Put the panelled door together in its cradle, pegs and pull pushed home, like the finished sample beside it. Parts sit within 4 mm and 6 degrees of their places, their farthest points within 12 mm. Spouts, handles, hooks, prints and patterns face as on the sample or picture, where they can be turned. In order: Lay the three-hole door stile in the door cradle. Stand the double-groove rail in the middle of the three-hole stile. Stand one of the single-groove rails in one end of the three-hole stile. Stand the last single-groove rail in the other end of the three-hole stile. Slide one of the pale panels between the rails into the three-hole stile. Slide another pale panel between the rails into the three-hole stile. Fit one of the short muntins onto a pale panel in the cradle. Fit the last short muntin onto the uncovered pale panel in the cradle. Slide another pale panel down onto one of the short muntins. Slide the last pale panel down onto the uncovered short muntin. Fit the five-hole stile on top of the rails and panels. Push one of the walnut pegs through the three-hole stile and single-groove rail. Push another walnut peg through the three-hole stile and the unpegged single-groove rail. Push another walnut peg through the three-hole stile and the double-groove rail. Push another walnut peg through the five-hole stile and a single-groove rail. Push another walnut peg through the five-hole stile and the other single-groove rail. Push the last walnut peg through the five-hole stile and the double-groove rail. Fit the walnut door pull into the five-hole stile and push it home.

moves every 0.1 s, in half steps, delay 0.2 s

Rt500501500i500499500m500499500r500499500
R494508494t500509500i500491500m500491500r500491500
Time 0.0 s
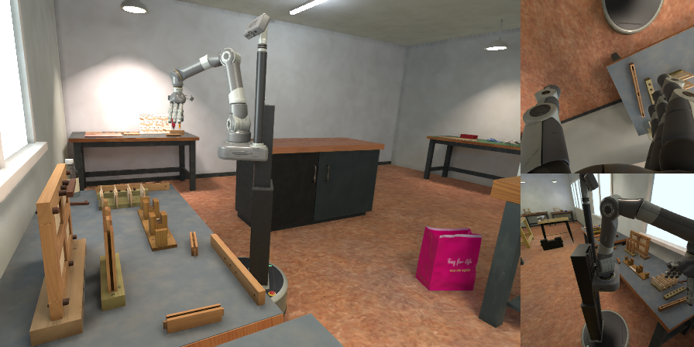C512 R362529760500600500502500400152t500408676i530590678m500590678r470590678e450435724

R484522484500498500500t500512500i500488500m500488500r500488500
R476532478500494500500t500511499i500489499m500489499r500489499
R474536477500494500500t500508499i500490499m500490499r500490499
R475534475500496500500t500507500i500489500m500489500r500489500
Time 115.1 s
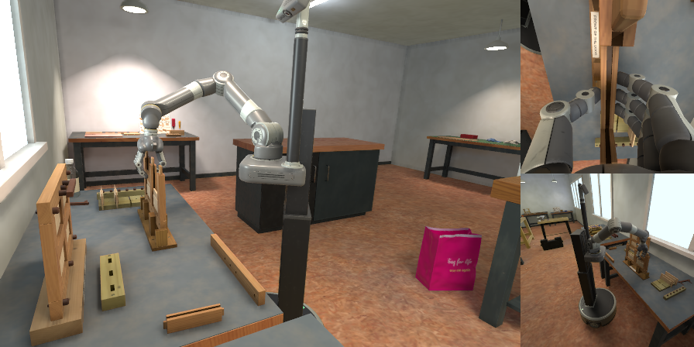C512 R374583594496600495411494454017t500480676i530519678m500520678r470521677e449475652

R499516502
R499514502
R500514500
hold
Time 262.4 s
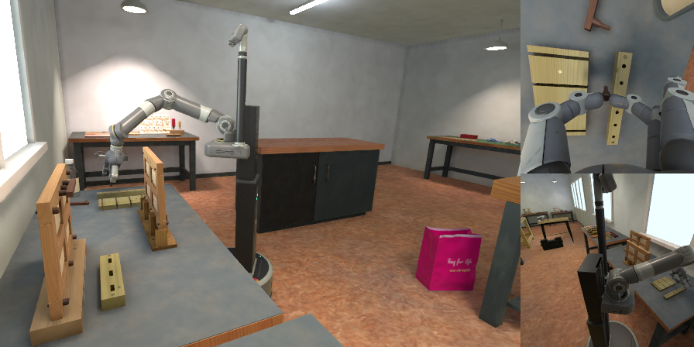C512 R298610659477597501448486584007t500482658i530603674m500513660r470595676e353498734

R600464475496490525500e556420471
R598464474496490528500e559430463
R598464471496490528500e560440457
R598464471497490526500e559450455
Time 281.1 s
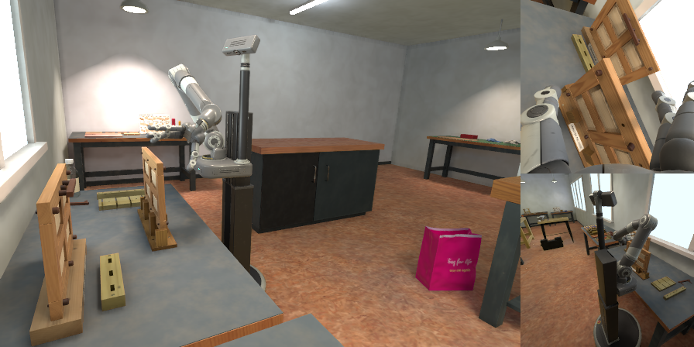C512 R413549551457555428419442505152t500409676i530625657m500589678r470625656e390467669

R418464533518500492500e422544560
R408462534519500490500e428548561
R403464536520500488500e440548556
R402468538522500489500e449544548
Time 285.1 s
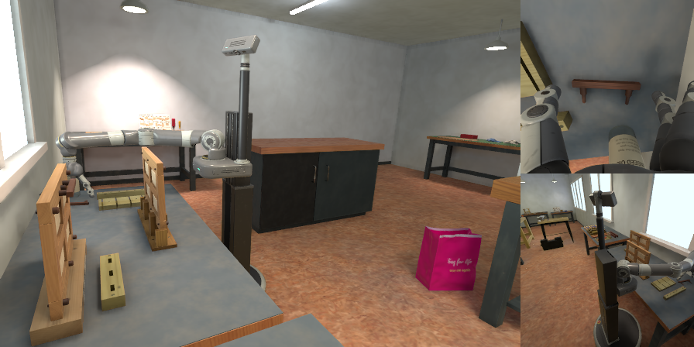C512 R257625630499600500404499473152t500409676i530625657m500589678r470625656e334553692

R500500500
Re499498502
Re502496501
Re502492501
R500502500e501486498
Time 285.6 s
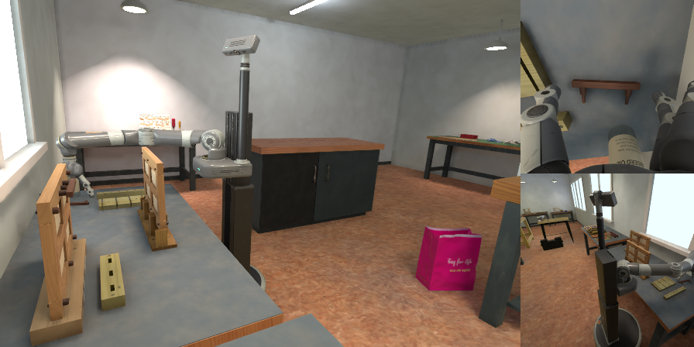C512 R257625630499600500404499473152t500409676i530625657m500589678r470625656e334553693

Re503484499
Re503484499
Re502480496
Re502478496
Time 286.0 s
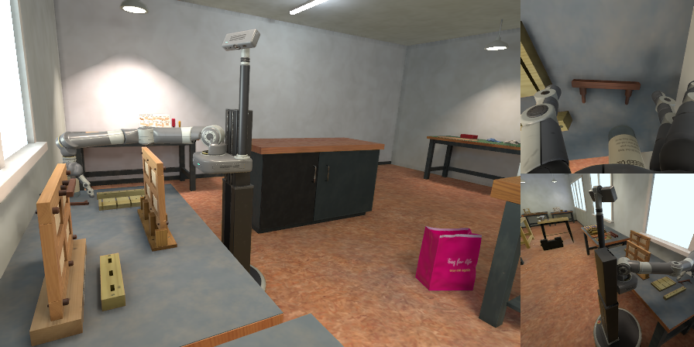C512 R257625630499600500404499473152t500409676i530625657m500589678r470625656e334550692

Re502480496
R500500500e504484497
R500498500e502482496
Re502482496
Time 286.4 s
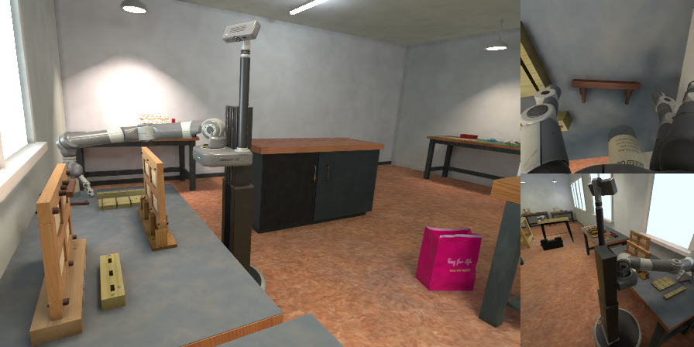C512 R257625630499600500404499473152t500409676i530625657m500589678r470625656e335545691

Re502486496
R500498500e503490499
Re501496498
hold
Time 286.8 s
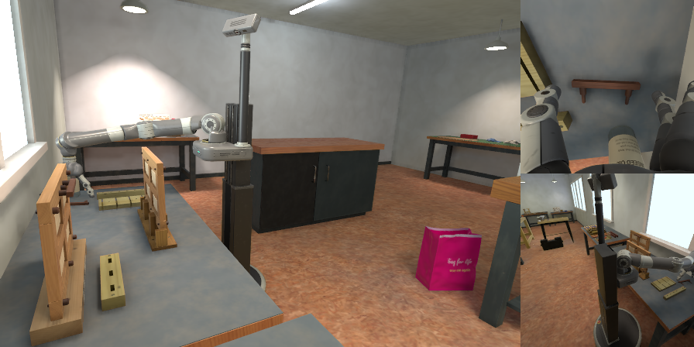C512 R257625630499600500404499473152t500409676i530625657m500589678r470625656e335542690

hold
hold
hold
R500512500
R499528502
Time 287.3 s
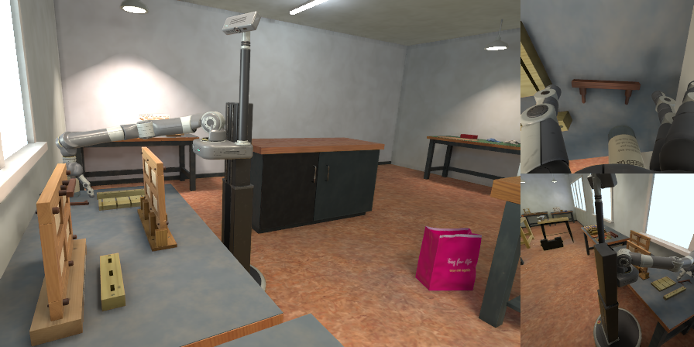C512 R257625630499600500404499473152t500409676i530625657m500589678r470625656e335541690

R500534500
R500530500t500504500m500495500
R500528500t500505500
R500524500t500505500m500495500
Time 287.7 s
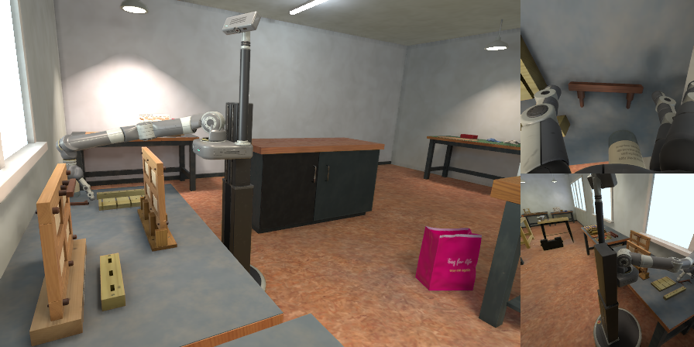C512 R257630630499600500404499473152t500409676i530625657m500589678r470625656e336544688

R500514500t500504500m500495500
Rt500503500m500495500
Rt500504500m500495500
Rt500502500m500499500
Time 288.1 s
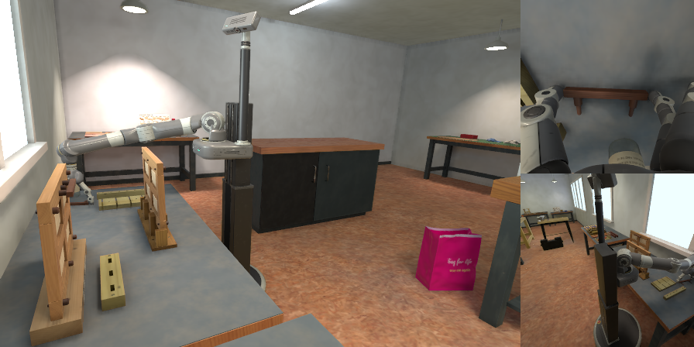C512 R257635630499600500404499473145t500414676i530625657m500582678r470625656e336546687

Rt500504502i500499501m500492502r500497502
Rt500510503i500495504m500483503r500493506
Rt500515504i500492506m500476504r500493506
Ri500493506r500492506
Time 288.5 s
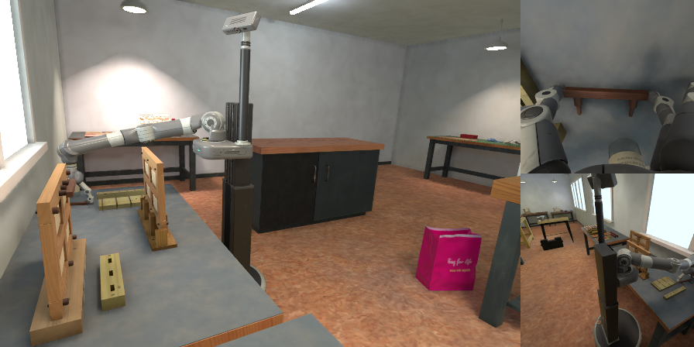C512 R257635630499600500404499473141t500415676i530625657m500579678r470624657e336546687

Rt500517504i500492506m500476503r500492506
Rt500517503i500492506r500492506
Ri500492506r500492505
R500498500t500516503i500492505r500492505
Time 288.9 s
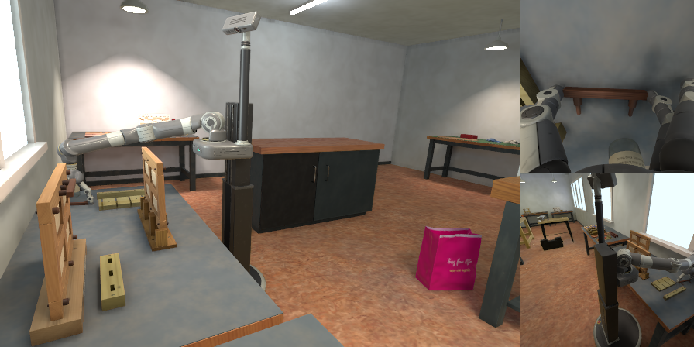C512 R257635630499600500404499473138t500416676i530617664m500577679r470615664e336546687

R500488500i500492505r500492505
R500476500r500492505
R500462500i500493504r500492504
R503452499r500493504
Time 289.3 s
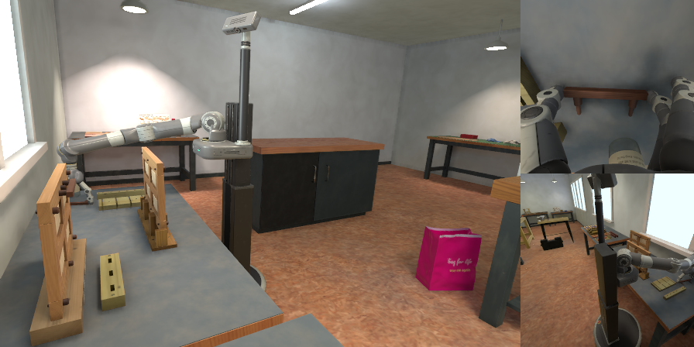C512 R257634630499600500404499473138t500416676i530606671m500577679r470606670e336545687

R515442497500494500500r500494503
R529434493500488500500
R549430490500480500500
R565428485501474498500i500498501e502468551
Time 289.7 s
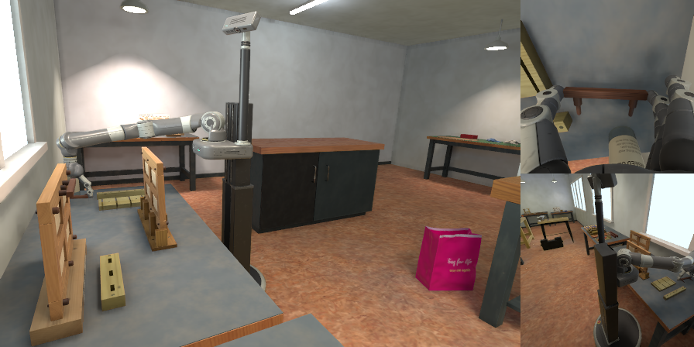C512 R258624630499600499404498471138t500416676i530600674m500577679r470597675e335540692

R572426485501470498500
R575428484499470497500
R578428483500470496500
R578428483502470496500
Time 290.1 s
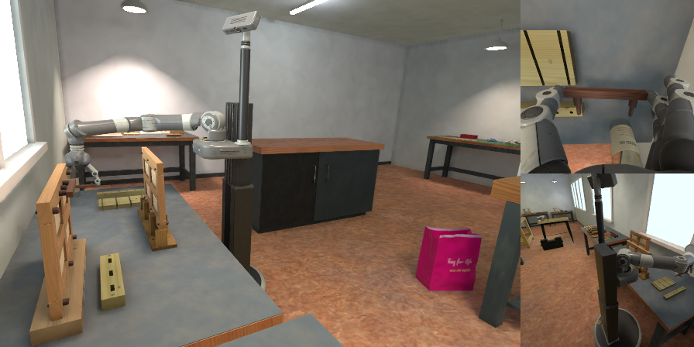C512 R271608627498600499411498454138t500416676i530599675m500577679r470595676e335532704

R576428482502470496500e506460522
R576430482500470496500
R576430482500470496500
R578428483499472497500
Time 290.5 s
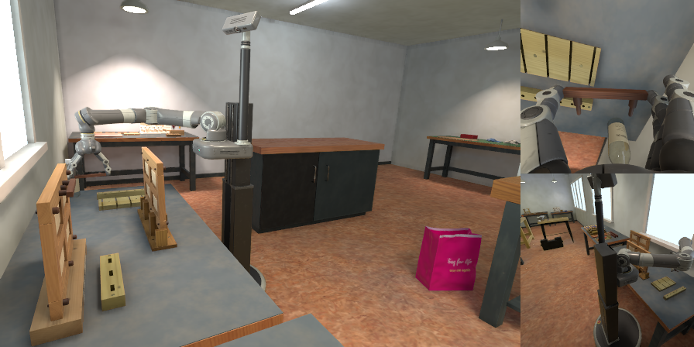C512 R288592623498600499424498435138t500416676i530598675m500577679r470595676e336522711

R578428481501472498500e508454507
R578432481502470496500e506462501
R578434481500470496500
R579434479499470497500
